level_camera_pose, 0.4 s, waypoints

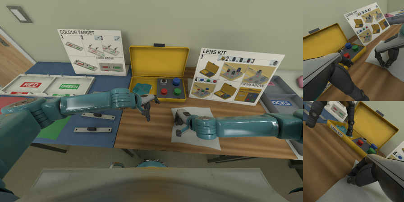R 144 541 232, -13 99 -1, -9 -1 100, 0, tips 15 39 125, 21 52 126, 4 52 124. L 10 468 269, 31 94 -15, -43 0 -90, 96, tips 15 12 123, 21 -105 124, 4 -106 125. Base. Head 0 55. Camera 556, 0 82 57, 100 0 0
R536635308487599499491499600000t500500500i500500500m500500500 L503617317531594485457500410096t500500500i500500500m500500500 B500500500 E500500

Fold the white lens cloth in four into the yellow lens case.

R536633308487599499492500600000t501511497i499492497m500499500 L505617316533593486460500408096
